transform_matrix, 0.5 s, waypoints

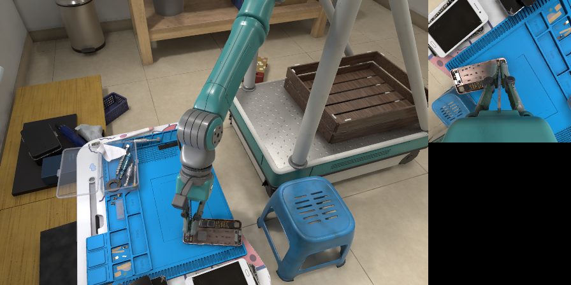R 804 561 45, 22 36 -91, 85 -53 0, 5. Camera 859 896 673, -21 -66 -72, -95 30 1
matrix: 0.476 0.850 0.225 0.804 0.771 -0.527 0.358 0.561 0.422 0.003 -0.906 0.045; gripper: 0.005

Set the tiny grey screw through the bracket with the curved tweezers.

matrix: 0.477 0.850 0.224 0.804 0.771 -0.527 0.357 0.560 0.422 0.003 -0.907 0.049; gripper: 0.008
